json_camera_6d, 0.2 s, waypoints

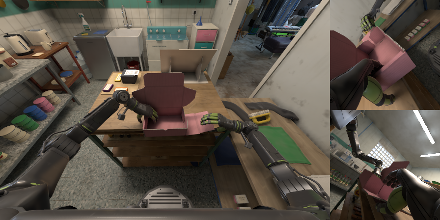R 224 92 610, -83 25 50, -53 -63 -57, 57, tips 15 10 124, 21 83 125, 4 82 125, -13 84 122, -28 85 109. L -106 70 671, 0 62 79, -100 -2 1, 67, tips 15 -6 124, 21 -88 126, 4 -88 125, -13 -89 121, -27 -91 109. Base. Head 0 48. Camera 564, 0 -67 -74
{"right": {"position": [0.224, 0.092, 0.610], "rotation": [-0.172, 0.736, -0.655, -0.529, -0.630, -0.568], "gripper": 0.057, "thumb": [0.015, 0.010, 0.124], "index": [0.021, 0.083, 0.125], "middle": [0.004, 0.082, 0.125], "ring": [-0.013, 0.084, 0.122], "little": [-0.028, 0.085, 0.109]}, "left": {"position": [-0.106, 0.070, 0.671], "rotation": [-0.020, 0.786, -0.617, -1.000, -0.018, 0.009], "gripper": 0.067, "thumb": [0.015, -0.006, 0.124], "index": [0.021, -0.088, 0.126], "middle": [0.004, -0.088, 0.125], "ring": [-0.013, -0.089, 0.121], "little": [-0.027, -0.091, 0.109]}, "base": [0.000, 0.000, 0.000], "head": [0.000, 0.838]}

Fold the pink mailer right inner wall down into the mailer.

{"right": {"position": [0.212, 0.086, 0.605], "rotation": [-0.180, 0.733, -0.656, -0.557, -0.626, -0.546], "gripper": 0.057, "thumb": [0.015, 0.010, 0.124], "index": [0.021, 0.083, 0.125], "middle": [0.004, 0.083, 0.125], "ring": [-0.013, 0.084, 0.121], "little": [-0.028, 0.085, 0.109]}, "left": {"position": [-0.106, 0.079, 0.680], "rotation": [-0.018, 0.787, -0.617, -0.999, -0.036, -0.018], "gripper": 0.072, "thumb": [0.015, -0.006, 0.124], "index": [0.021, -0.099, 0.124], "middle": [0.004, -0.088, 0.125], "ring": [-0.013, -0.089, 0.121], "little": [-0.027, -0.091, 0.109]}, "base": [0.000, 0.000, 0.000], "head": [0.000, 0.838]}
